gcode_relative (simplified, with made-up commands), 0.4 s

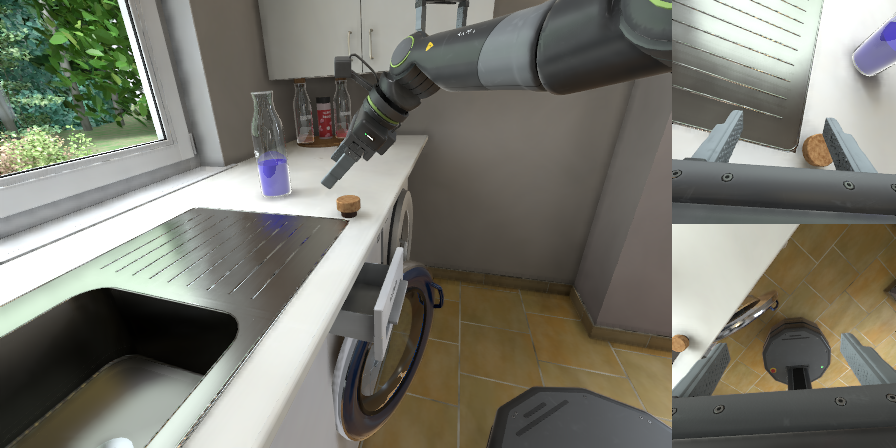R 598 47 1167, 0 0 -100, 0 -100 0, 110. L 401 444 948, 54 43 -72, 78 -58 24, 79. Camera -103 665 1089, 84 -36 -41, -42 -90 -7

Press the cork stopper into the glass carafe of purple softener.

T2 G91 G1 X20.2 Y-42.4 Z-19.9 A6.2 B2.1 C-14.5 S79.0
